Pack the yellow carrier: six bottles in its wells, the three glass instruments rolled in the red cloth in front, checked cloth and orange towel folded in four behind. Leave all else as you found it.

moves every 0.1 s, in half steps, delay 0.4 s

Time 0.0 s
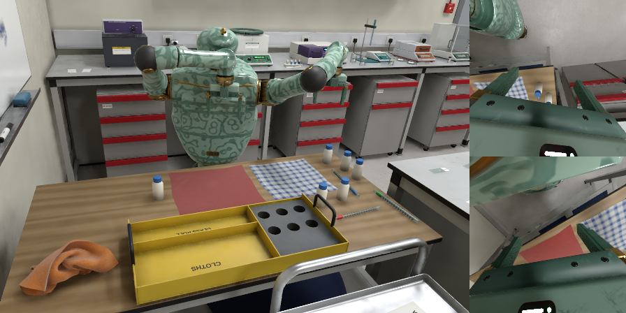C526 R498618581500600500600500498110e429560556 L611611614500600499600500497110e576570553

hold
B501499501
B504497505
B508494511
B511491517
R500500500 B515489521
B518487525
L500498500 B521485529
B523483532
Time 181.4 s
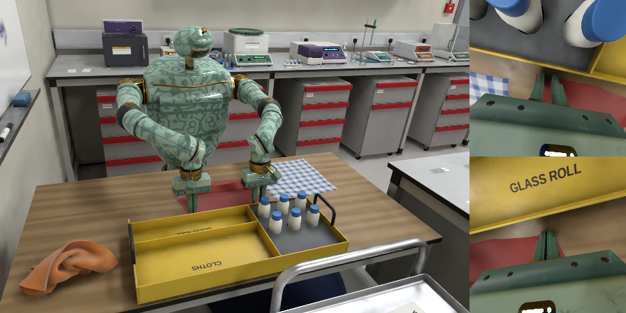C526 R477664473503600491405500469002e419602523 L528663487504600491405501469015e541605563

L496508499500500500497
hold
L496510499
hold
L498508499
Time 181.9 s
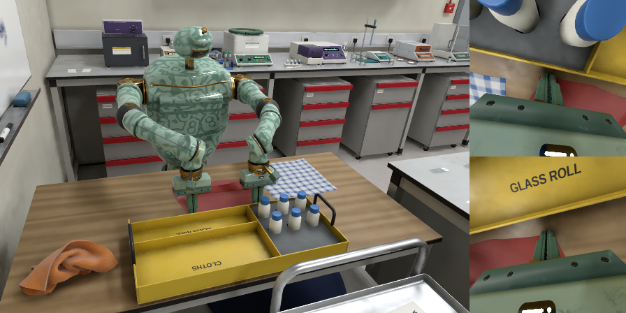C526 R477664473503600491405500469002e419602523 L526663487504600491405501469002e539605562

L498508501500500500504
hold
hold
hold
hold
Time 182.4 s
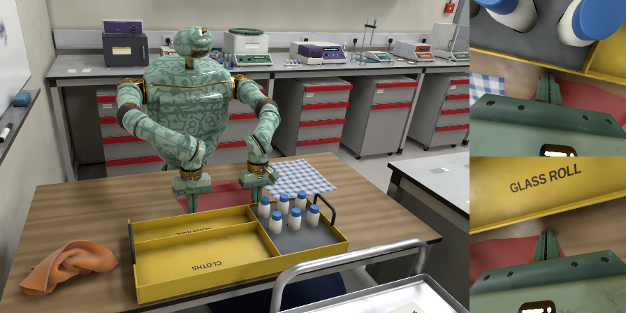C526 R477664473503600491405500469002e419602523 L526663486504600492405501469002e538605562

R498496501498500499500 L499498502498500499500
R499486502493500498500 L497488505493500498500
R497470505486500495500 L496474507487500497500
R496460509484500496500 L495462512482500496500
R495460514482500494500 L494460518482500494500
R494466518482500494500 L495466520482500494500
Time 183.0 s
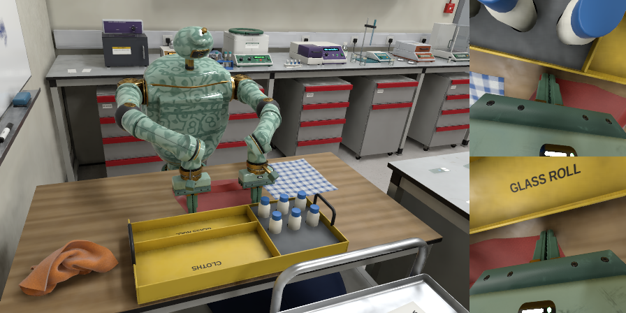C526 R477663473504599490405500469002e418602523 L526662487505599490405501469002e539604563

R493470520480500493500 L493470520482500494500
R492470523480500493500 L492472523480500495500
R492472525480500495500 L490472525480500495500
R493474527482500494500 L491472527481500492500
R491478529482500494500 L491476527481500492500
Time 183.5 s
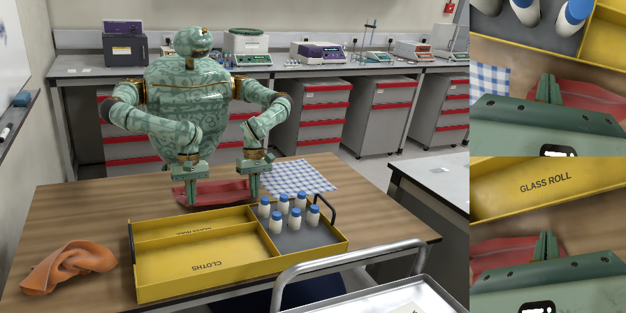C526 R476654476508596475405500468002e407596521 L524654490509596474405500468002e553600568

R489478530482500494500 L489480530482500494500
R488480532482500494500 L490480532482500494500
R488484534484500494500 L490482534484500494500
R488486534484500496500 L488486534486500493500
R488486534484500496500 L488488534486500495500
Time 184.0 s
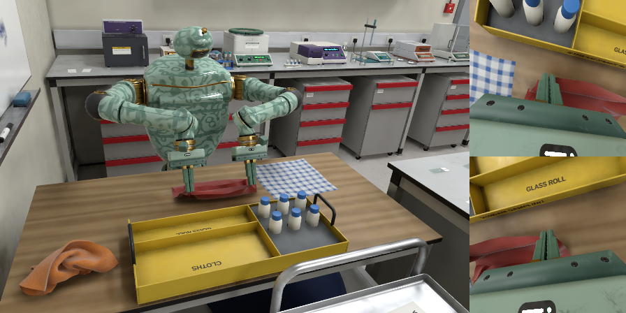C526 R474647482514589457405500468002e396593522 L522647497514589457405500468002e562597575

R489488536484500496500 L489488536486500495500
R489490536484500496500 L487490537486500493500
R489494536484500496500 L487494537486500493500
R487498537486500495500 L486498535486500495500e504484507
R487504537489500497500 L487502537489500497500e502476506
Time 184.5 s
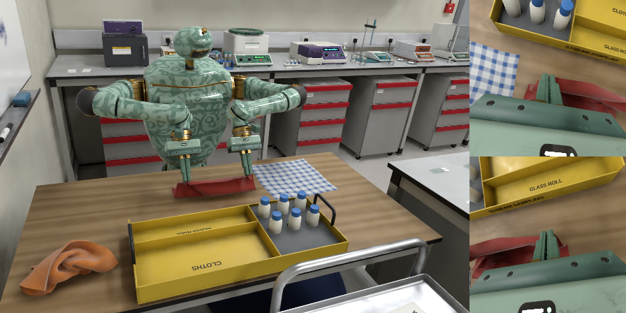C526 R471643491519581444405500468002e388590523 L519643506518581444405500468002e567594580

R487506537491500498500 L487506537491500496500e497472503
R489510536491500498500 L489510536491500496500e492472500
R491512536491500498500e507486502 L488510534491500498500e491472498
R492512531493500498500e513476503 L489510530493500498500e489478497
R492510525496500499500e514468505 L492510525e486482495
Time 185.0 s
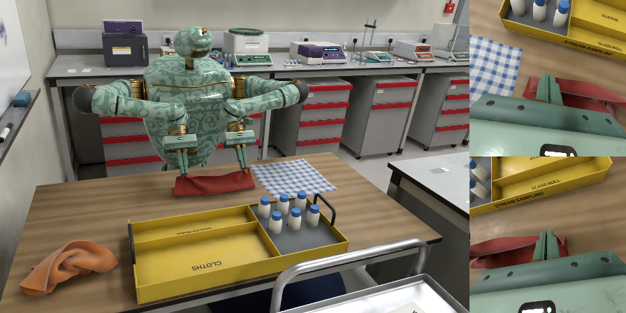C526 R468643501522573435405500468002e385588524 L516642516522573435405500468002e569590582

R494506518496500499500e514470505 L492508519498500499500e493490496
R495504514e514474505 L495504514498500499500e491492496
Re509484504 L498502507
hold
hold
